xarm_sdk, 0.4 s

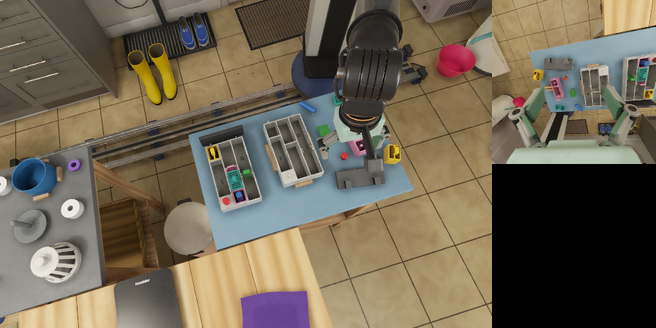R 913 -170 298, 9 12 -99, 20 -98 -10, 96. Base. Camera 1161 -338 882, -34 -8 -94, -5 100 -7
arm.set_servo_cartesian([913.1, -169.7, 298.0, -174.0, -6.3, 10.7])
arm.set_gripper_position(850)
base.move(0.0, 0.0, 0.0)

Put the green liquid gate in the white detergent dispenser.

arm.set_servo_cartesian([913.4, -170.3, 297.6, -174.0, -6.2, 10.7])
base.move(-13.0, 37.6, -0.9)
